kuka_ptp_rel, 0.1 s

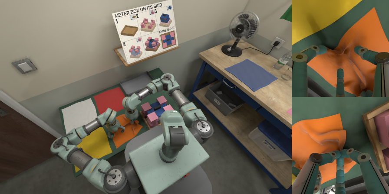R joints 88 14 -99 109 113 -97 -85, 410 -1 45, 0 0 -100, -86 -50 -1, 0, tips 0 -7 145, 8 4 145, -7 3 145. L joints 73 37 -85 122 -142 114 46, 399 143 29, 0 0 -100, 100 0 0, 70, tips 0 43 147, 37 -21 147, -37 -22 146. Torso joints 324. Base. Camera -52 143 993, 51 -29 -81, -49 -87 0

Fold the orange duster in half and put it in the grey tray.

R: GRIP(25.3)
L: PTP_REL {A1 -0.18, A2 0.04, A3 -0.09, A4 -0.10, A5 -0.13, A6 -0.19, A7 -0.02}
